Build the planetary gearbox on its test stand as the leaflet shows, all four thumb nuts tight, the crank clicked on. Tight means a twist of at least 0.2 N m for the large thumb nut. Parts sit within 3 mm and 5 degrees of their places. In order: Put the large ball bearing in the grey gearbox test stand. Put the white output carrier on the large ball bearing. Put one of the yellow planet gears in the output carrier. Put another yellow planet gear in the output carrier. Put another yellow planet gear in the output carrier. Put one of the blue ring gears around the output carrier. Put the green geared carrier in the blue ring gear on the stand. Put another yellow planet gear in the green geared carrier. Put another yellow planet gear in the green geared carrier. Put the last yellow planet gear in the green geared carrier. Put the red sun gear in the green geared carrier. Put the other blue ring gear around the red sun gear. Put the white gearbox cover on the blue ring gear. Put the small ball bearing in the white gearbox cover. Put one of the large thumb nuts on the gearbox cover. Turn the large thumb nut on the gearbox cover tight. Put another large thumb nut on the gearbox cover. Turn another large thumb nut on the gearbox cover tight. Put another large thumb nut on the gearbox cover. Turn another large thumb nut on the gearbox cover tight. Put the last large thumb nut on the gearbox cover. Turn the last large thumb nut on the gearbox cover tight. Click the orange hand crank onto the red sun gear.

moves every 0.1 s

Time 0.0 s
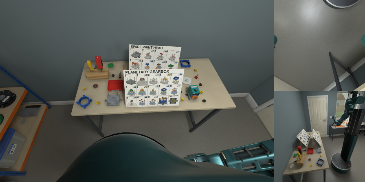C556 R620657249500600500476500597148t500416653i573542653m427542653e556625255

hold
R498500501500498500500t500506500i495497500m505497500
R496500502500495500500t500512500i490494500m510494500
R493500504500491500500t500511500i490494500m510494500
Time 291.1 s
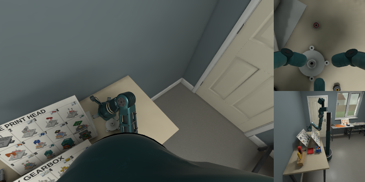C556 R460661323473592530588510547044t500469637i526515636m474515637e498646260

R509520495487512492500
R506521495487511492500
R504523495487510491500
R502524494487509491500
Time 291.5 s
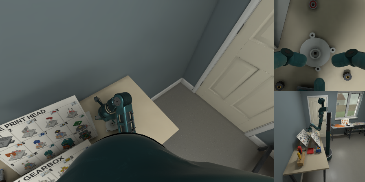C556 R462670320489598514595506531044t500469637i526515636m474515637e497646260

R500524493487509491500
R499523494488508492500
R499522496492506494500
R499519498
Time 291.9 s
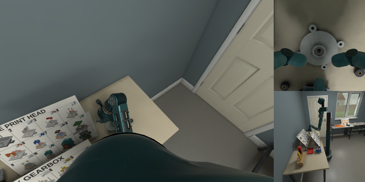C556 R463680318500600500598500520044t500469637i526515636m474515637e495645261

R500512499
R500504499500500500500
hold
hold
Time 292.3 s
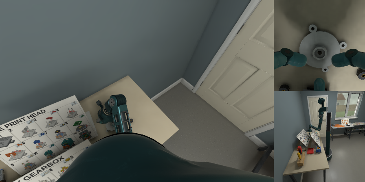C556 R462682318500600500598500520044t500469637i526515636m474515637e495645261

R500510502
R499519503500499500500
R499523502
R499521501
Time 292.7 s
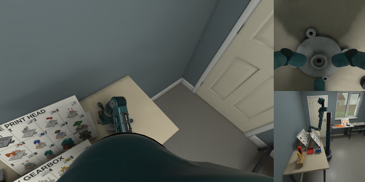C556 R462690318501600500598500521044t500469637i526515636m474515637e495646260

R500516500
R500511500
hold
hold
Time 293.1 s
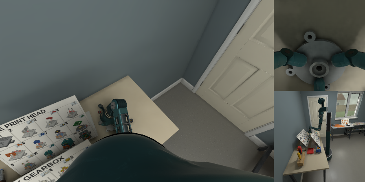C556 R462694318500600500598500521044t500469637i526515636m474515637e496646259

R500500500
hold
Rt500501500i498499500m503499500
Rt500503500i496498500m504497500
hold
Rt500506500i496497500m505497500
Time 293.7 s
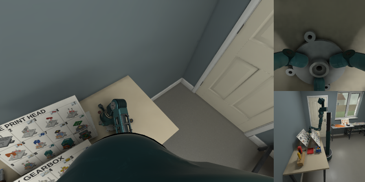C556 R462694318500600500598500521037t500472637i523513636m477513637e496646259

Ri496498500m504497500
Rt500504500i496498500m504497500
Rt500503500i496497500m505497500
Rt500503500i496497500m505497500
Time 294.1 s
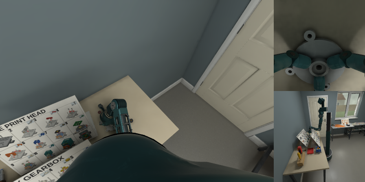C556 R462694318500600500598500521027t500477637i519511637m482510637e496646259

Rt500499500i499500500m501500500
Rt500501498i497498497m503498497
Rt500503497i494497496m505497495
Rt500505497i493496495m507496495
hold
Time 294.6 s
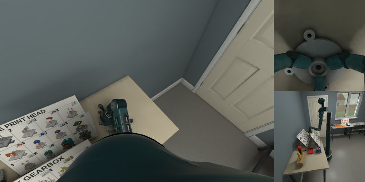C556 R462694318500600500598500521025t500477636i518510636m483510636e496646259

hold
R500497500m505497497
R500495500
R500492500i495496497
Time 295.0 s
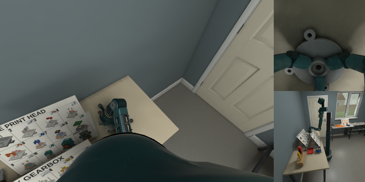C556 R462692318500600500598500521025t500477636i517510635m483510635e496646259

R500491500
R500494500
hold
hold
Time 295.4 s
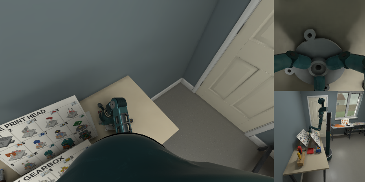C556 R462690318500600500598500521025t500477636i518510636m483510635e496646259

R500488500
R500476500500500501500
R497465498499501503500
R493458496498502506500
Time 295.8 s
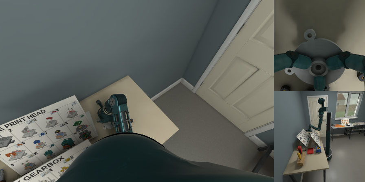C556 R462682318498600500598502520025t500477636i518510636m483510635e495645261

R488452494498502509500
R484450493499502511500i495496497m504496497
R480449491499502511500i495496497m504496497
R478450491498501511500i495495497m504496497
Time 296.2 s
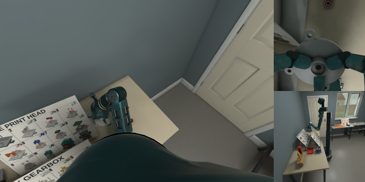C556 R454658315482598499597518517025t500477636i518510636m483510635e494644266

R474452491496500510500t500505497i495495497m504496498
R471453493495499509500i495495497m504496498
R469455495495498507500i495495497m504496498
R467456497496496505500i495495497m505496497
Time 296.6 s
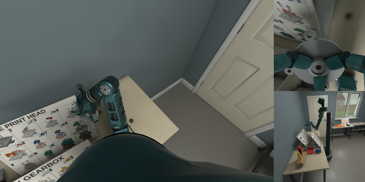C556 R443641312472596493594529517025t500477636i518510636m483510636e489640277

R463458498496495504500i495495497m505495497
R460460499495494502500i495495497m505495497
R458462500495493501500i495495497m505495497
R457464501495493499500i495495497m504496497
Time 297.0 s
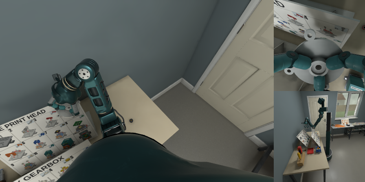C556 R424622311471594483591533524025t500477636i518510636m483510636e476630291

R455468498496493498500i495495497m504496497
R452470494497492498500i495495497m504496497
R451476487498492496500i495495496m504496497
R451482481500494495500i495495496m504496497
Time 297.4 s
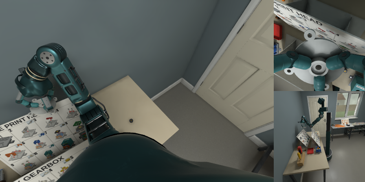C556 R404611307479595476590529533025t500477636i518510636m483510636e459616297

R452490474502495496500i495495496m504496497
R454496469503496497500i495495497m504496497
R456501465503497498500i495495497m504495497
R458503463503497499500i495495497m504495497
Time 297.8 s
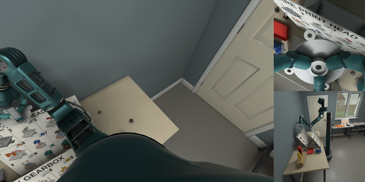C556 R385609294485596478589523539025t500477636i518510636m483510636e444609289

R460506461503497500500i495495497m504495497
R461508460503498500500i495495497m504495497
R463509459503498500500i495494497m504495497
R465510458503497500500i495494497m504495497
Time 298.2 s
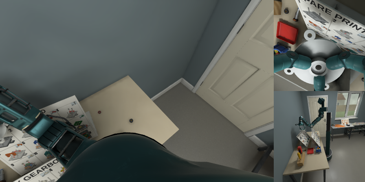C556 R369613276487597482588520543025t500477636i518510636m483510636e435607277

R466511457503497500500i495494496m504495497
R467512456503498500500i495494496m504495497
R469512455502498500500i495494496m504495497
R471513454502498501500i496494496m504495497
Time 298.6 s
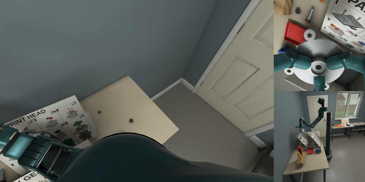C556 R356618258489598484586517547025t500477636i518510636m483510636e429605264

R473514454503498501500i496494496m504495497
R475515452503498500500i496494497m504495497
R478516451503498500500i496494497m504495497
R482517450503498501500i496494497m504495497
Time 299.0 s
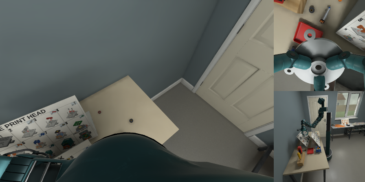C556 R346625237490599489585514551025t500477636i518510636m483510636e425602251

R489519449503498501500i496494497m504495497
R496519449503497500500i496494497m504495497
R503522449503496499500i496494497m504495497
R509523450502497498500i496494497m504495497
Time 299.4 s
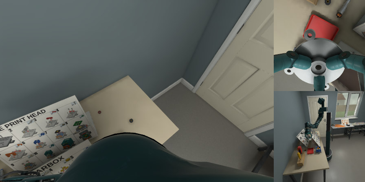C556 R345634216492599493583511555025t500477636i518510636m483510636e425603238

R513525452502497498500i496494497m504495497
R515526454502497498500i496494497m504495497
R518530455503496498500i496494496m503495497
R519531458503496498500i496494496m503495497
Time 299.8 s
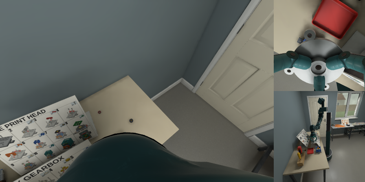C556 R351644199495600496581507559025t500477636i518510636m483510636e429607227

R519533462503497498500i496494496m503495497
R518534469503497498500i496494497m504495497
R513531479i496494497m504495497
R507524489i496494497m504495497
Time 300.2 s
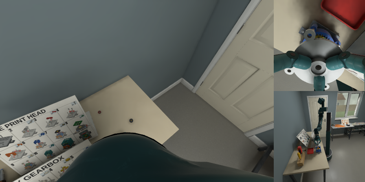C556 R358658186498600500578502562025t500477636i518510636m483510636e434611220

R503512497500500500500i496494497m504495497
R501504500i496494497m504495497
Ri496494497m504495497
Ri496494497m503495497
Ri496494497m503495497
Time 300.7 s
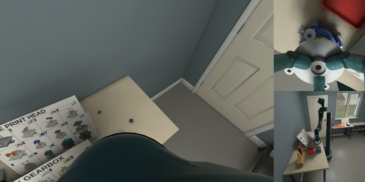C556 R358661185498600500578502562025t500477636i518510636m483510636e435612220

Ri496494497m503495497
R501503500500500499500i496494497m503495497
R501511500500500498500i496494497m503495497
R501515500500500497500i496494497m503495497
R501514500i496494497m503495497
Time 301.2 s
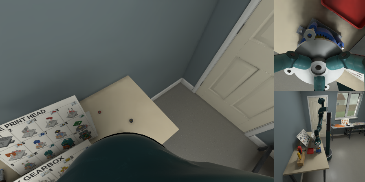C556 R359665185500600500578500562025t500477636i518510636m483510636e434611219

R500511499499500499500i496494497m503495497
R500510500i496494497m503495497
R500510500i496494497m503495497
R501510500i496494497m503495498
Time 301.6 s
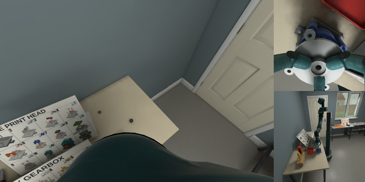C556 R359669185501600499578499562025t500477636i518510636m483510636e434610220

R501507500i496494497m503495498
R500504500i496494497m503495498
Ri496494497m503494497
Ri496494497m503494497
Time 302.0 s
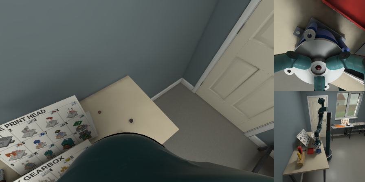C556 R359672185501600499578499562025t500477636i518510636m483510636e434610220

Ri496494497m503494497
Ri496494497m503494497
R500501500501500500500i496494497m503494497
R500502500i496494497m503494497
R500502500i496494497m503494497
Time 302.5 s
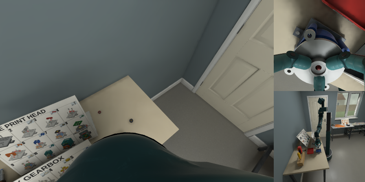C556 R359672185501600500578499562025t500477636i518510636m483510636e433609219

R500503500i496494497m503494497
R500503500i496494497m503494497
Ri496494497m503494497
Ri496494497m503494497
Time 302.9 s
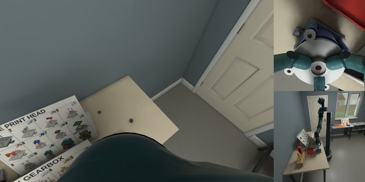C556 R358673185501600500578499562025t500477635i518510636m483510636e433609219

Ri496494497m503494497
Ri496494497m503494497
Ri496494497m503494497
R501500500i496494496m503494497
R501498499i496494496m503494497
Rt500504498i496494496m503494497
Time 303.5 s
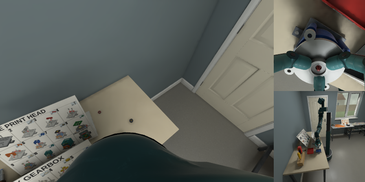C556 R359673185501600500578499562025t500477635i518510635m483510636e434610219

R500497499i496494497m503494497
R501499500i496494497m503494497
R501501500i496494497m503494497
R500502500i496494497m503494497
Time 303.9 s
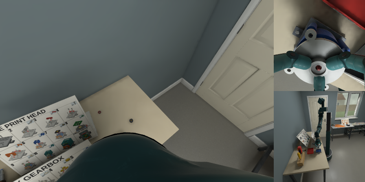C556 R359673185501600500578499562025t500477635i518510635m483510636e434610219

R500502500t500505498i496494497m503494497
R500502500i496494497m503494497
R500502500t500504498i496494497m503494497
Ri496494497m503494498
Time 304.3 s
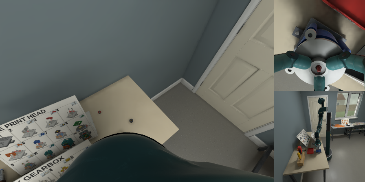C556 R359673185501600500578499562025t500477636i518510635m483510635e434610219

Ri496494497m503495498
Rt500505497i496494497m503494497
R500502500500499501500i496494497m503494497
R500505500498499503500i496494497m503494497
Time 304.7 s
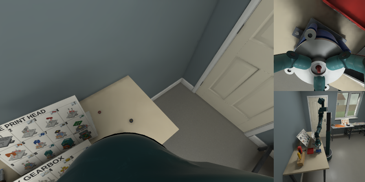C556 R359674185501600500578499563025t500477636i518510635m483510636e434610219

R501507500497500503500t500505498i496494497m503494497
R501506500i496494497m503494497
R501506500t500504498i496494497m502495498
Ri496494498m502495498
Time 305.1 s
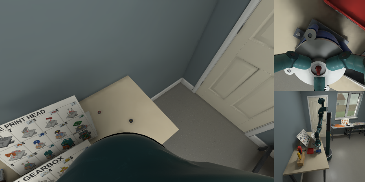C556 R358675184497600497578504563025t500477635i518510634m484509635e435613220

Ri496494498m502495498
Ri496494498m502495499
Ri496494498m502495499
R500504500i496494498m502495499
R500502500i496494498m502495499
R500500500t500505498i496494499m502495499
R500499501500500500500i496494498m502495498
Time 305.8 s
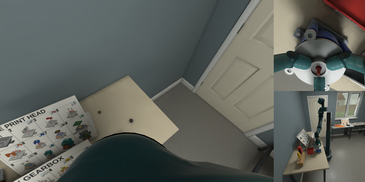C556 R359675185498600497578503563025t500477635i518510635m483510635e435613220

Ri496494498m503494498
Ri496494497m503494498
Ri496494497m503494498
Ri496494496m503494497
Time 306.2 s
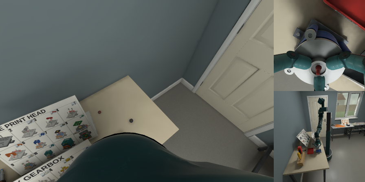C556 R359675185498600497578503563025t500477636i518510636m483510636e436613221

Ri496494496m503494497
Ri496494496m503494497
R500500500501500499500i496494497m503494497
R500501500502500499500i496494497m503494497
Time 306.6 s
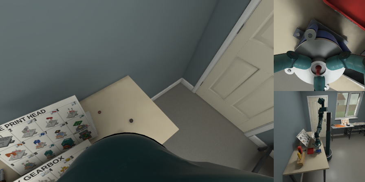C556 R359675185498600498578503563025t500477636i518510635m483510636e435613220

Ri496494497m503494497
R500501499501499500500i496494497m503494497
R500502500501499499500i496494497m503494497
R500502500501500499500i496494497m503494497
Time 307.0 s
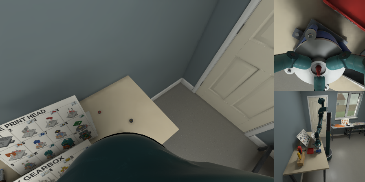C556 R359675185499600500577501564025t500477636i518510636m483510636e434611220

R500502500i496494497m503494497
Rt500505497i496494497m503494497
Ri496494497m503494497
R500500500i496494497m503494497
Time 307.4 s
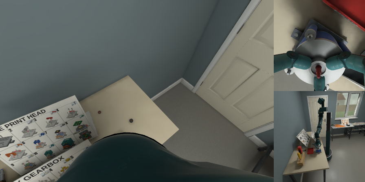C556 R359676185500600500577500563025t500477636i518510636m483510636e434610219

Ri496494497m503494497
Ri496494497m503494498
Ri496494497m503494498
Ri496494497m503494498
Rt500502499i498497499m501497499
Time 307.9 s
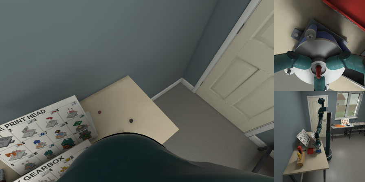C556 R359676185500600500577500563025t500477636i518510636m483510636e434610219

Rt500499500i499500500m500500499
Ri501500500m499500500
Rt500498500i501501500m499501500
Rt500498500i502501500m498501500
Rt500497499i502501499m498501499
Rt500496500i505503500m494503500
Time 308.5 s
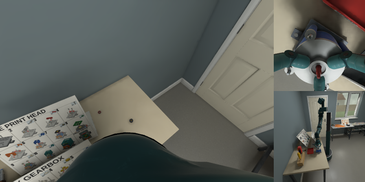C556 R359676185500600500577500563031t500474636i520512636m481511636e434610219

Rt500498500
Rt500499501
hold
R500496500
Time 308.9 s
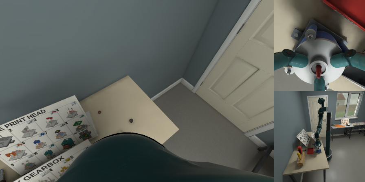C556 R359676185500600500577500563039t500472636i524514636m476514637e434610219

R500489500
R501480500
R501473500
R501476500
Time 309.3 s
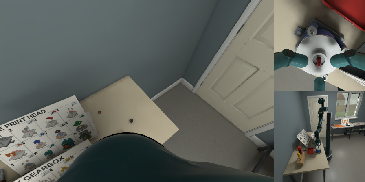C556 R359669185499600500578500563040t500472636i524514636m476514637e435611220

R500488501
R500497500
R500500500
hold
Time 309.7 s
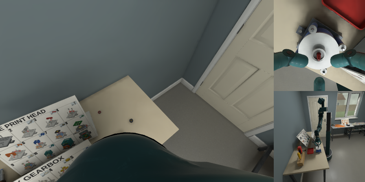C556 R359665185499600500577500563040t500472636i524514636m476514637e434611219

R498498503500501500500t500503499i499499499m501499499
R495494509500502500500t500505499i496498498m504498498
R490488518500504500500t500502500i499500500m501500500
R486483527499506500500t500502499i497499499m503498499
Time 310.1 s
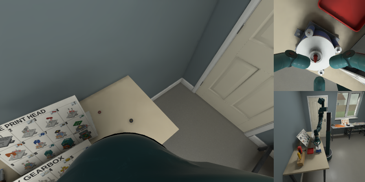C556 R357664187500600501579500562035t500475636i523513635m477513635e433610221

R482478535498508499500t500503499i496497498m505497498
R481475541498510499500t500504498i494497497m506496497
R480472544499511500500t500498501i501501501m499501501
R482472546499511500500
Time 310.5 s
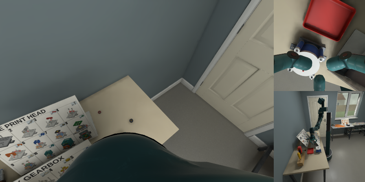C556 R349653204500600498587501549026t500478635i518511634m482510634e428605229

R484472546499511500500
R486472546498511500500t500499501
R490474549498510499500
R496479552499510498500i500500501
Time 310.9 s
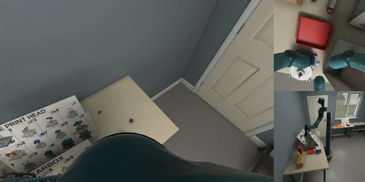C556 R343641224500600495594502535034t500475636i522513636m478513636e423600239

R502481553499509498500
R506479552499508499500
R512479551498507499500
R518483550498506499500
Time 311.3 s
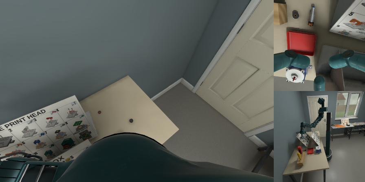C556 R345633246501600493597501524034t500475637i522513637m478513636e423599250

R523487549499505499500
R526488548499505499500
R528488547499505499500
R530489547499505499500
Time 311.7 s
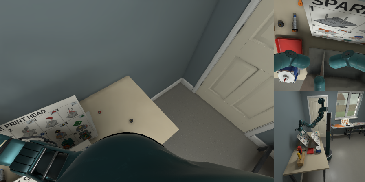C556 R355628267501600491599500516034t500475637i522513637m478513636e427604262

R531489546499505499500
R532490545499505500500
R533490544499505500500
R535491543499505500500
